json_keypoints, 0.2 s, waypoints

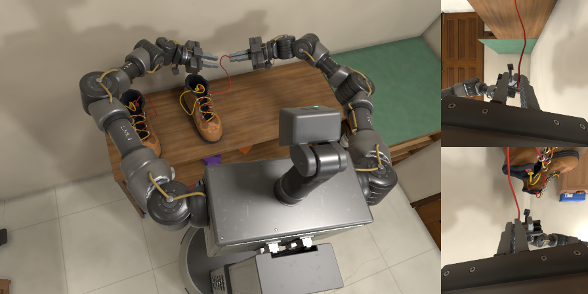R 670 -20 323, 11 94 -32, -97 3 -23, 4. L 655 51 321, 6 -91 -40, 98 -1 19, 21. Base. Camera -100 242 1196, 41 -16 -90, -16 -98 10
{"right": {"points": [657.4, -133.1, 361.4, 682.2, -20.7, 325.5, 658.8, -19.9, 319.9]}, "left": {"points": [647.5, 161.2, 369.2, 675.2, 51.2, 325.0, 635.4, 51.7, 317.5]}, "base": [0.0, 0.0, 0.000]}

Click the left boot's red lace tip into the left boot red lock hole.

{"right": {"points": [661.4, -125.1, 330.1, 679.3, -9.8, 300.5, 659.2, -9.3, 297.0]}, "left": {"points": [658.5, 151.1, 373.1, 684.7, 40.2, 330.4, 644.8, 40.9, 323.3]}}
